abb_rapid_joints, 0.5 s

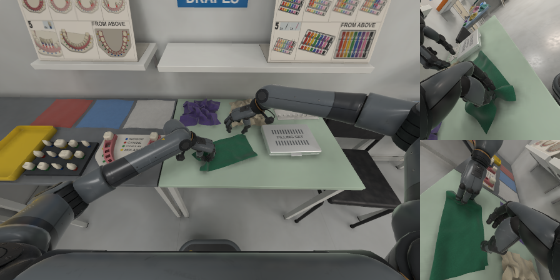R joints 72 61 -82 95 113 -42 -41, 590 -121 898, -1 0 -100, 24 97 0, 44, tips 16 17 123, 26 77 124, 6 77 125, -13 40 66. L joints 30 39 -50 107 62 -59 -23, 488 17 816, -2 -1 -100, -21 98 0, 0, tips 18 -42 122, 24 -56 124, 6 -54 123, -14 -42 56. Torso joints 674. Base. Head 0 52. Camera 125 0 1421, 61 0 -79, 0 -100 0
T_ROB_R: MoveAbsJ [71.6,60.8,-82.1,95.0,112.6,-42.2,-41.4], vmax, fine, tool0;
T_ROB_R: g_MoveTo 43.8;
T_ROB_R: Set_thumb [16.4,16.6,123.3];
T_ROB_R: Set_index [26.3,76.8,124.3];
T_ROB_R: Set_middle [5.6,77.0,124.6];
T_ROB_R: Set_ring [-13.1,40.3,66.3];
T_ROB_L: MoveAbsJ [29.7,38.6,-49.9,107.3,62.2,-59.4,-23.3], vmax, fine, tool0;
T_ROB_L: g_MoveTo 0.0;
T_ROB_L: Set_thumb [17.8,-41.6,121.7];
T_ROB_L: Set_index [24.3,-56.5,124.4];
T_ROB_L: Set_middle [5.6,-54.0,122.9];
T_ROB_L: Set_ring [-13.5,-42.4,56.2];
Set_torso [673.5];
Set_base [0.0,0.0,0.0];
Set_head [0.1,52.1];

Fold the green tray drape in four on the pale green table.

T_ROB_R: g_MoveTo 44.1;
T_ROB_R: Set_thumb [16.5,16.4,123.3];
T_ROB_R: Set_index [26.2,76.9,124.3];
T_ROB_R: Set_middle [5.6,77.1,124.5];
T_ROB_R: Set_ring [-13.3,40.3,66.4];
T_ROB_L: MoveAbsJ [25.7,39.5,-50.5,110.5,55.9,-57.3,-17.5], vmax, fine, tool0;
T_ROB_L: Set_thumb [18.8,-51.5,117.7];
T_ROB_L: Set_index [23.4,-48.5,121.4];
T_ROB_L: Set_middle [5.6,-50.7,121.4];
T_ROB_L: Set_ring [-13.3,-41.7,56.9];
